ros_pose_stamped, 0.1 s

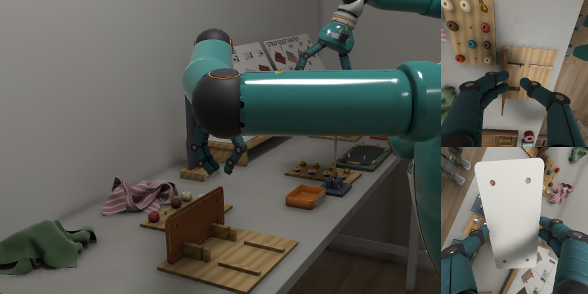R 433 -247 277, 28 31 -91, 79 47 41, 81, tips 0 -51 145, 12 47 147, -12 47 147. L 497 138 162, -2 -2 -100, -100 -2 2, 17, tips 0 18 144, 12 -17 146, -12 -17 146. Base. Camera -17 1016 484, 49 -83 -27, -87 -50 -3
right_pose: {position: {x: 0.4328, y: -0.2465, z: 0.2766}, orientation: {x: 0.472, y: 0.855, z: 0.210, w: 0.050}}
right_gripper: {position: 0.0811}
right_thumb: {thumb_x: 0.0000, thumb_y: -0.0509, thumb_z: 0.1453}
right_index: {index_x: 0.0115, index_y: 0.0472, index_z: 0.1466}
right_middle: {middle_x: -0.0115, middle_y: 0.0474, middle_z: 0.1466}
left_pose: {position: {x: 0.4974, y: 0.1379, z: 0.1623}, orientation: {x: 0.715, y: -0.699, z: 0.000, w: 0.012}}
left_gripper: {position: 0.0175}
left_thumb: {thumb_x: 0.0000, thumb_y: 0.0175, thumb_z: 0.1444}
left_index: {index_x: 0.0115, index_y: -0.0172, index_z: 0.1458}
left_middle: {middle_x: -0.0115, middle_y: -0.0170, middle_z: 0.1457}
base: {forward: 0.0000, left: 0.0000, turn_left: 0.000}

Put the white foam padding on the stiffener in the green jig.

right_pose: {position: {x: 0.4245, y: -0.3109, z: 0.2746}, orientation: {x: 0.547, y: 0.822, z: 0.151, w: 0.036}}
right_gripper: {position: 0.0661}
right_thumb: {thumb_x: 0.0000, thumb_y: -0.0446, thumb_z: 0.1453}
right_index: {index_x: 0.0115, index_y: 0.0417, index_z: 0.1466}
right_middle: {middle_x: -0.0115, middle_y: 0.0418, middle_z: 0.1466}
left_pose: {position: {x: 0.4968, y: 0.1430, z: 0.1590}, orientation: {x: 0.698, y: -0.717, z: -0.001, w: -0.001}}
left_gripper: {position: 0.0171}
left_thumb: {thumb_x: 0.0000, thumb_y: 0.0182, thumb_z: 0.1448}
left_index: {index_x: 0.0115, index_y: -0.0174, index_z: 0.1462}
left_middle: {middle_x: -0.0115, middle_y: -0.0172, middle_z: 0.1462}
